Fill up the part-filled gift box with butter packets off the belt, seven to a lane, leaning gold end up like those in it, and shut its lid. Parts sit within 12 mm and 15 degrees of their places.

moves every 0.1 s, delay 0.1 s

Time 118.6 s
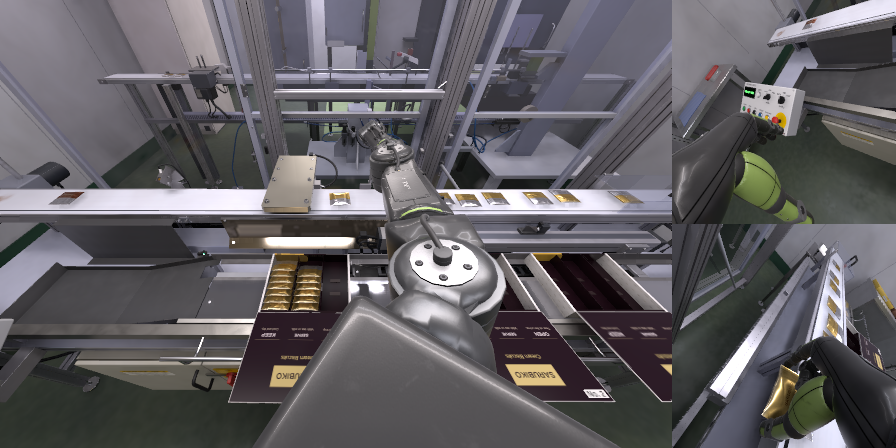C545 R557623430502599488600498501050t515503625i515591626m506544570r490540562l479539556e531564359 L376566240500600500583500444096t515512623i521394624m504394625r487393622l472396602e391555160 E444545

Rt500507499i500492499r500500504
Rt500504500i500496500m500500504
Ri500496500m500500499r499500500l501500500
R501498499m500500497r500500497l501500498
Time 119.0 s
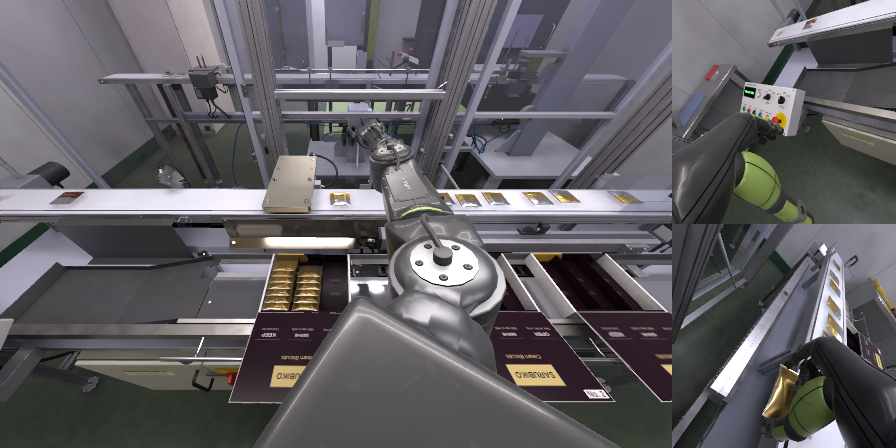C545 R557623430502599488600498501046t515505625i515589625m506543574r490540566l478539560e531564359 L376566240500600500583500444096t515512623i521394624m504394625r487393622l472396602e392555160 E444545

R501495499t500503500i500496500m500500497
R500491499m500500497r500500497l500500497
R500487498m500500497r500501498
R500484495r500501498l500501498
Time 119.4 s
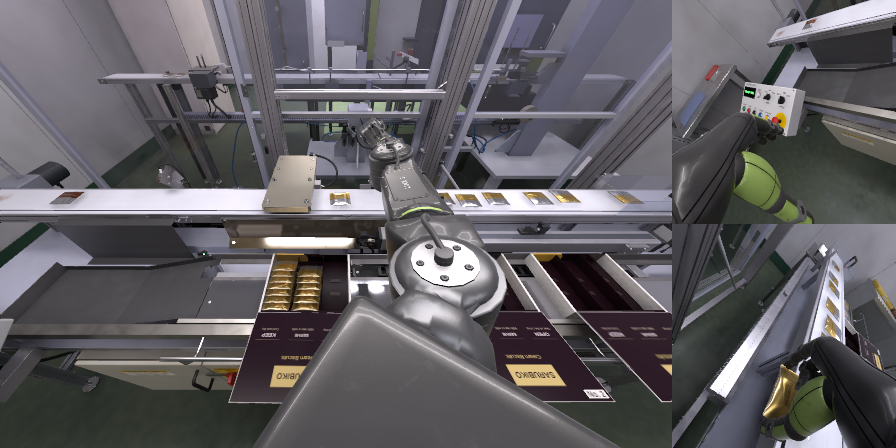C545 R557622430502599488600498501046t515505625i515588625m506544571r490540563l479539557e531563359 L376566240500600500583500444096t515512623i521394624m504394625r487393622l472396602e392555160 E444545

R501483489
R501484484
R501486478
R500488475
